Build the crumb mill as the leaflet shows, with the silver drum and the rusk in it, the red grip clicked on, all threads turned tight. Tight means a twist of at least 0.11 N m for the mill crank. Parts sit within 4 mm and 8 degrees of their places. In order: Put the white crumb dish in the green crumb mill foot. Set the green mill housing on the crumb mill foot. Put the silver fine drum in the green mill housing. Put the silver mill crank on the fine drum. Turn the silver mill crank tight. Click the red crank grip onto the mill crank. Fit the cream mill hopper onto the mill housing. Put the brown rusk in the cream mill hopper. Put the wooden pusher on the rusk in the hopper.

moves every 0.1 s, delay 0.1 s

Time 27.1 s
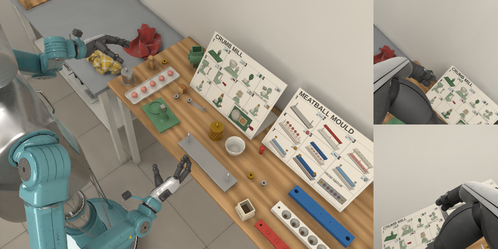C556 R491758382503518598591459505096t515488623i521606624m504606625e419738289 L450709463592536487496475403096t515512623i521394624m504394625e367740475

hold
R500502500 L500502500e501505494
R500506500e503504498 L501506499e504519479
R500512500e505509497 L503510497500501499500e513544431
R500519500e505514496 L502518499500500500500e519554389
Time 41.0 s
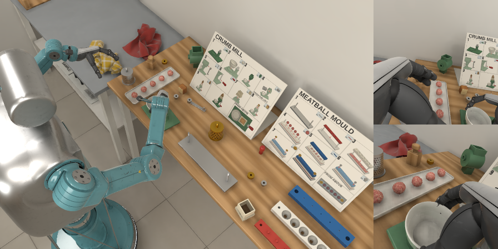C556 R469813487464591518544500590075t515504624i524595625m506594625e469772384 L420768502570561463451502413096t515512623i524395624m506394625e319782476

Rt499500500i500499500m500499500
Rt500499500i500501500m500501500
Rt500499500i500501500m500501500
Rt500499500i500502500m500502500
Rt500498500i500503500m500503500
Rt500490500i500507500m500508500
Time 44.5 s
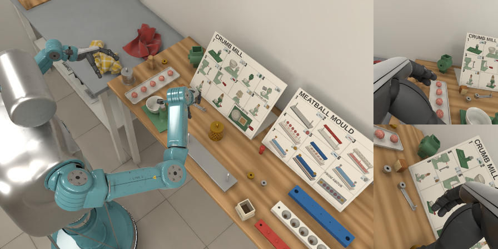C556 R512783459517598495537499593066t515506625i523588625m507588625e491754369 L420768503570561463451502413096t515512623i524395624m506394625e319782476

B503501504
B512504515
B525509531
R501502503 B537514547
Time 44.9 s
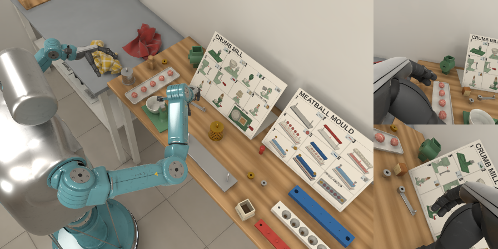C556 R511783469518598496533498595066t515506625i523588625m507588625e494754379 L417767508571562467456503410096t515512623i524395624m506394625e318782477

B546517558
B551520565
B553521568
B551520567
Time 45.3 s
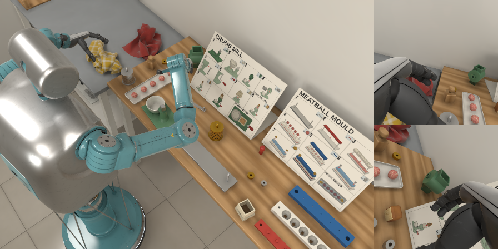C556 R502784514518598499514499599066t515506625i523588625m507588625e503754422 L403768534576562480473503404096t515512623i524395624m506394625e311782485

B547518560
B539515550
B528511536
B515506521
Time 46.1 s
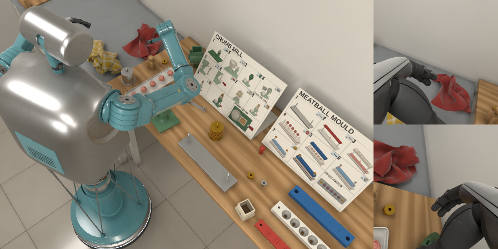C556 R488783550518598502497499600066t515506625i523588625m507588625e503754459 L386768554579561493490503401096t515512623i524395624m506394625e304782490

hold
hold
hold
R510501503500500497500
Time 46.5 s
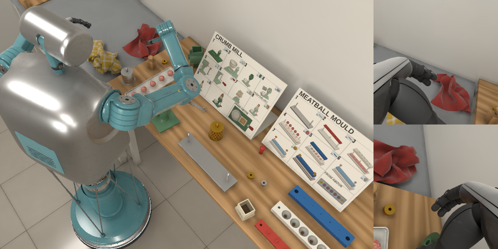C556 R488783550518598502497499600066t515506625i523588625m507588625e503754459 L386768554579561493490502401096t515512623i524395624m506394625e304782490

R521503508500499494500
R533504512500499491500
R539505514500498489500
R540505514500498488500
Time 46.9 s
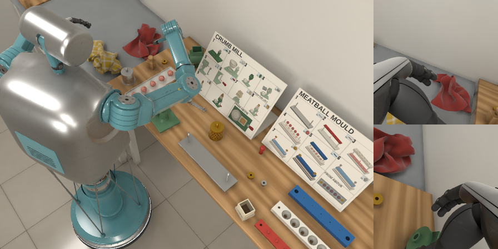C556 R500785555529596502496499600066t515506625i523588625m507588625e504752461 L386768554579561493490502401096t515512623i524395624m506394625e304782490

R537505513500499489500
R530504511500499491500
R522503508500499493500
R512501504
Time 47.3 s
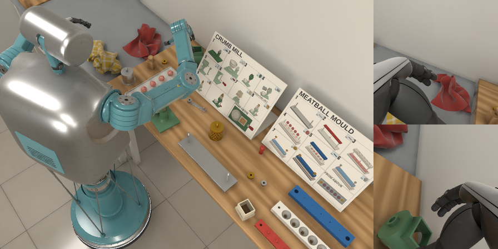C556 R513787560541591502494500600066t515506625i523588625m507588625e502749463 L386768554579562493490502401096t515512623i524395624m506394625e304782490

hold
hold
R500500500
hold
R501504500
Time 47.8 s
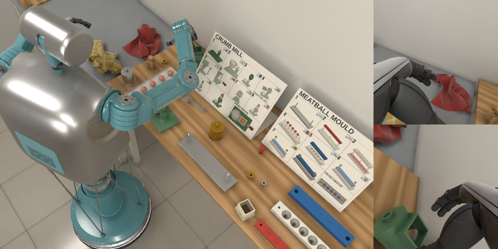C556 R515786560542591502494500600066t515506625i523588625m507588625e502749463 L386768554579561493490502401096t515512623i524395624m506394625e304782490

R502511501
R504517501
R505521500t500508500i500497500m500496500
R505521500t500502500i500498500m500498500
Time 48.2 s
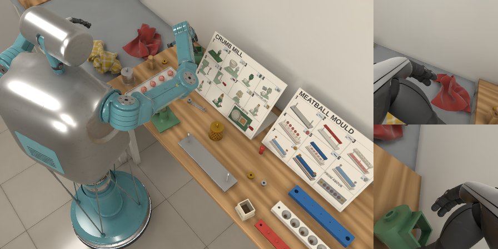C556 R516791560542591502494500600066t515507625i523588625m507588625e501751463 L386768554579561493490502401096t515512623i524395624m506394625e304782490

R504518500t500505500i500497500m500497500
R503512500t501514499i500492500m500492499
Rt500501500i500499500m500499500
Rt500495500i500501500
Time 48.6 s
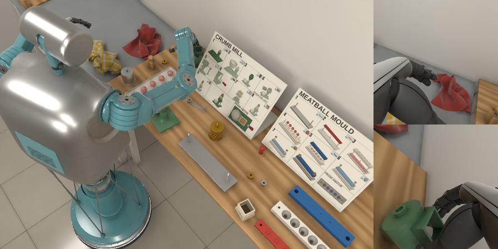C556 R517798560542591502494500600049t516517624i523581626m507581625e500753463 L386768554579561493490502401096t515512623i524395624m506394625e304782490

Rt499492500
Rt500504500i500495500m500495500
Rt500505500i500495500m500495500
Rt500505500i500495500m500495500
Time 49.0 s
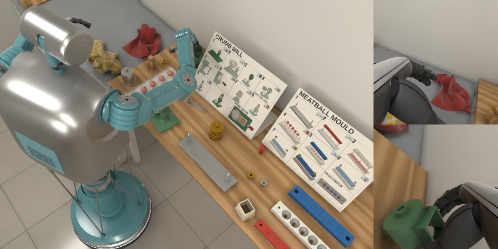C556 R517798560542591502494500600052t515514625i523581626m507581625e500753463 L386768554579561493490502401096t515512623i524395624m506394625e304782490

Rt500504500i500495500m500495500
Rt500504500i500495500m500495500
Rt500504500i500495500m500495500
Rt500505499i500498499m500498499
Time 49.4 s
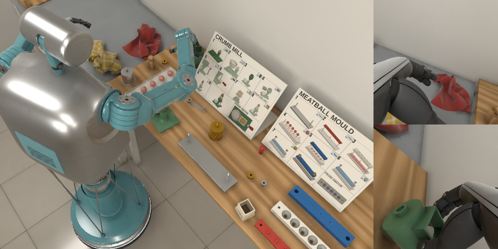C556 R517798560542591503494500600044t515517625i523576626m507576626e500753463 L386768554579561493490502401096t515512623i524395624m506394625e304782490

Rt501517497i500493499m499493498
Rt502527493i499487497m499488496
Rt502529492i499485497m499486496
Rt502529491i498483496m500484495
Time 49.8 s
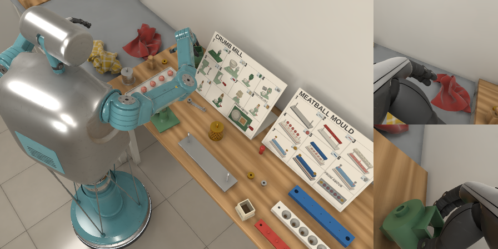C556 R517798560542591502494500600040t515520624i524575625m507575625e500753463 L386768554579561493490502401096t515512623i524395624m506394625e304782490

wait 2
R500488500m499484495
R500474500
R500457501
R499448500
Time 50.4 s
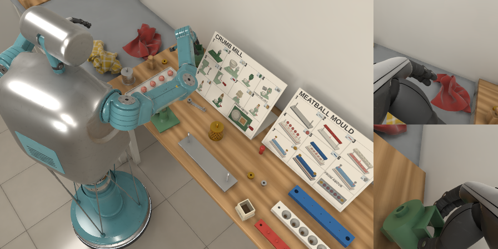C556 R518792560542591502494500600040t516520624i523575625m506575625e502750463 L386768554579561493490502401096t515512623i524395624m506394625e304782490

R496444496500498500500e511475499
R493447490500495500500
R489456479500489500500
R483467471500484500500
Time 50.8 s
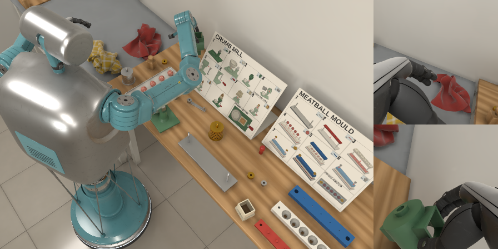C556 R516770558542591505489500599040t516520624i523575625m506575625e508742461 L386768554579561493490502401096t515512623i524395624m506394625e304782490

R480480465500482500500
R480491464499481500500
R480498463499481501500
R479500464499481501500
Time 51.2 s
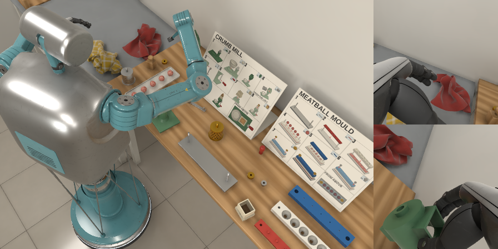C556 R508763544540590516464500593040t516520624i523575625m506575625e517744448 L386768554579561493490502401096t515512623i524395624m506394625e304782490

R479500463499481501500
R479500464500481501500
R480500464500481501500
R481500465499480501500e511499472
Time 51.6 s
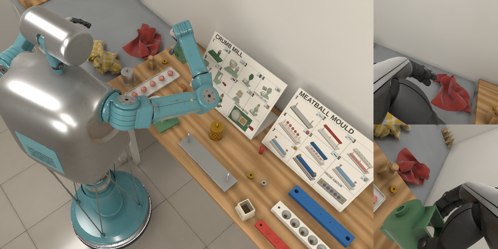C556 R499763529534590526440500580040t516520624i523575625m506575625e522746436 L386768554579561493490502401096t515512623i524395624m506394625e304782490

R482500466499480500500e510497473
R483500467499481500500
R484499468500481501500
R485500469500481501500
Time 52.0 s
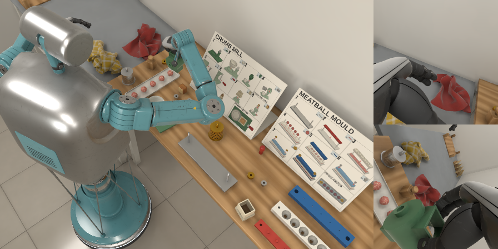C556 R492763516526590534420500561040t516520624i523575625m506575625e526746425 L386768554579561493490502401096t515512623i524395624m506394625e304782490

R487500471499481501500
R488500472499481501500
R490499473500480501500
R491500474500480500500
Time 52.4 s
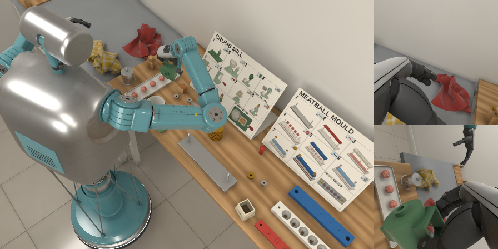C556 R486763504516590540407500537040t516520624i523575625m506575625e527745417 L386768554579561493490502401096t515512623i524395624m506394625e304782490

R493499475499481500500
R494500477499481500500
R495499478499481501500
R496500479499481501500
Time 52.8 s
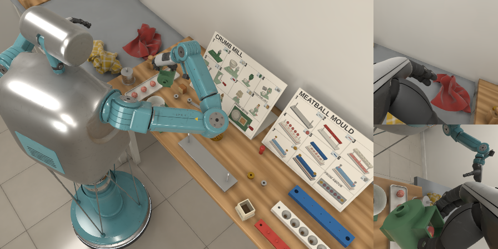C556 R483763494504590543400500509040t516520624i523575625m506575625e527745413 L386768554579561493490502401096t515512623i524395624m506394625e304782490

R497500479500481500500
R497499480500481500500
R497499480499481500500
R497499480499481500500
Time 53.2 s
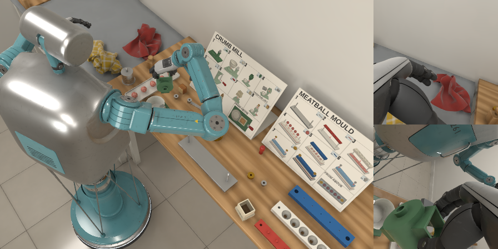C556 R481763485492590542402500482040t516520624i523575625m506575625e528745411 L386768554579561493490502401096t515512623i524395624m506394625e304782490

R497500480500481500500
R498501480500482500500
R498503481499483500500
R497507484499484500500e500500499
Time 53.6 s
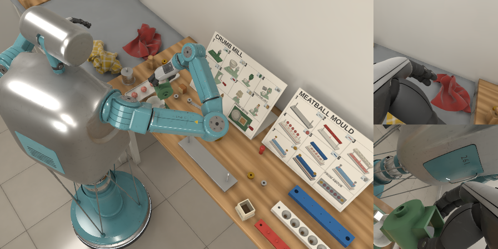C556 R480763477481590539410500457040t516520624i523575625m506575625e527745410 L386768554579561493490502401096t515512623i524395624m506394625e304782490

R498512490500489500500
R499516495500495499500
R500511498
R500504499
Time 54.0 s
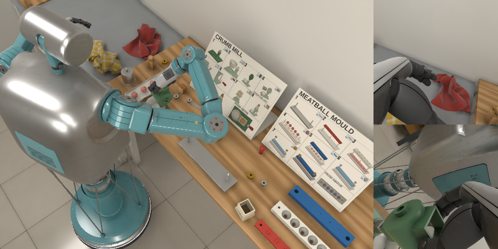C556 R479769473477591535416500445040t516520624i523575625m506575625e527746409 L386768554579562493490502401096t515512623i524395624m506394625e304782490

hold
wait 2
R500500500
R500502500499499499500
R500504500
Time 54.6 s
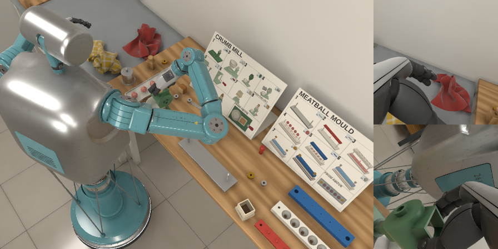C556 R479769473477591535416500445040t516520624i523575625m506575625e527746409 L386768554579561493490502401096t515512623i524395624m506394625e304782490

R500504501499500499500
R500505500499500499500t501529492i499484497
R500505500
R499505500
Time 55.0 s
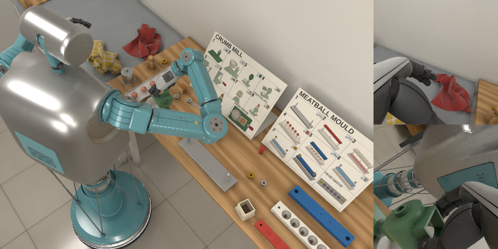C556 R479772473478592534417501444040t515520624i524575625m506575625e527747410 L386768554579561493490502401096t515512623i524395624m506394625e304782490

R499505500
R500505500
R500505499
R500505499
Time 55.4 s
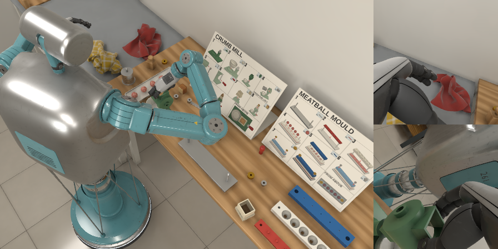C556 R479774473478592534417501444040t515520624i524574625m507575625e526748409 L386768554579561493490502401096t515512623i524395624m506394625e304782490

R500504500
R500504500
R500505500
R500505500
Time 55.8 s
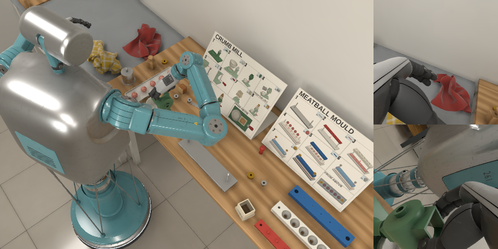C556 R479777473478592534417501444040t515519624i524574625m507575625e526749409 L386768554579561493490502401096t515512623i524395624m506394625e304782490

R500505500
R500503500
hold
hold
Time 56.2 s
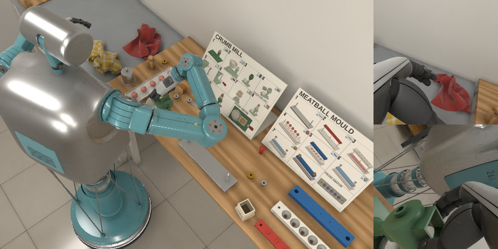C556 R479778473478592534417501444040t515519624i524574625m507575625e526749408 L386768554579561493490502401096t515512623i524395624m506394625e304782490

R500501500t501523495i499488498m500489497
Rt500508499i499496499m500496499
Rt500499500i500501500m500501500
Rt500499500i500502500
Rt500499500i500502500m500502500
R500501500t500498500i500502500m500502500
Rt500494500i500505500m500506500
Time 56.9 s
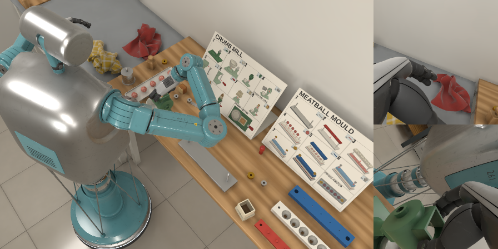C556 R479779473478592534417501444045t515517624i524577625m507577625e526749408 L386768554579561493490502401096t515512623i524395624m506394625e304782490

Rt500494500i500505500m500506500
Rt500496500m500503500
Rt500499500i500501500
R500498500t500498500i500502500m500502500
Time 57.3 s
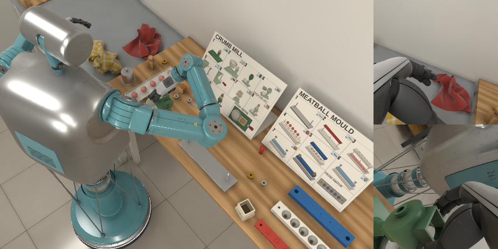C556 R479779473478592534417501444056t515511625i524582625m507582625e526749408 L386768554579561493490502401096t515512623i524395624m506394625e304782490

R501488499t500497500i500504500m500504500
R502477498
R502473497
R501476496
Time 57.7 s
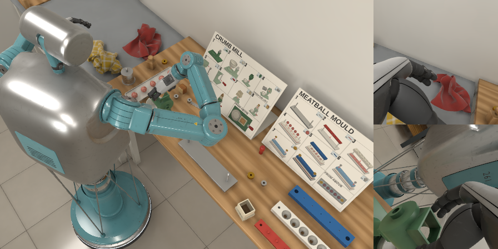C556 R479773472478592534417501444062t515509625i524585625m507586625e527747409 L386768554579561493490502401096t515512623i524395624m506394625e304782490

R501485498
hold
hold
R500500500
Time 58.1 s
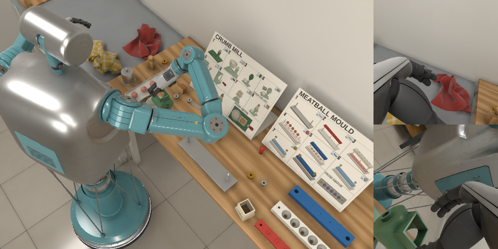C556 R480767472478592534417501444062t515509625i524586625m507586625e527746409 L386768554579561493490502401096t515512623i524395624m506394625e304782490

hold
R496500505t500494500i500505500m500505500
R489501514500499500500t500490500i500510500m500509500
R481502526
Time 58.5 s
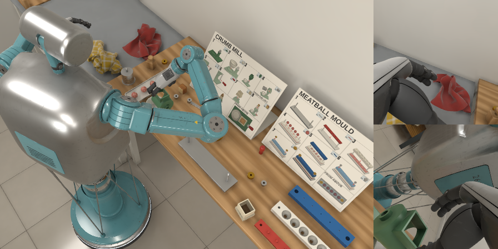C556 R478767474478592533417501444072t515503625i524591626m507591625e527747413 L386768554579562493490502401096t515512623i524395624m506394625e304782490

R474503536500498500500
R469503541501498501500e487510550
R467503542501498501500
R467503542
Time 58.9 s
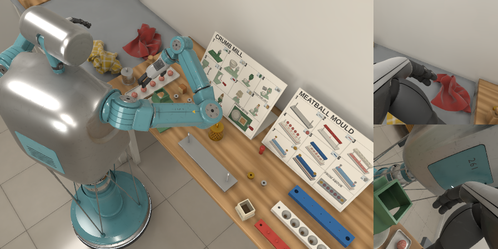C556 R466769490476591533419500442081t515498624i524595625m507595625e521752433 L386768554579562493490502401096t515512623i524395624m506394625e304782490

R467503543501498500500
R467503543501498500500
R467503543501498501500
R468504542
